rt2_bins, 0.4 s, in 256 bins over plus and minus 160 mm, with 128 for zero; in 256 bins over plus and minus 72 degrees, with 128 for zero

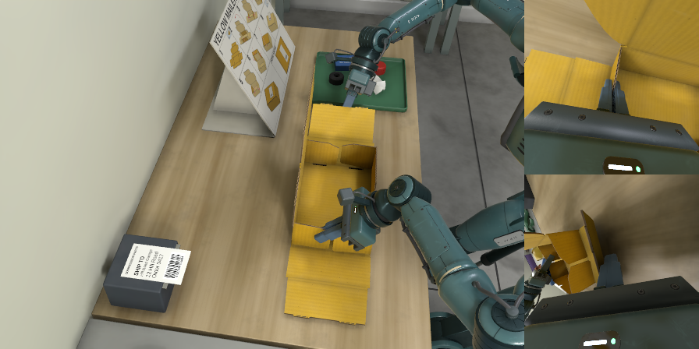R 484 -176 48, 26 60 -75, 0 -78 -62, 0. L 499 197 49, 69 -2 -72, 1 -100 4, 2. Base. Camera 504 871 909, 12 -69 -72, -99 -17 0

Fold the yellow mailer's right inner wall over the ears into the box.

0 127 171 168 140 120 120 162 128 126 128 134 128 128 255 128 128 128
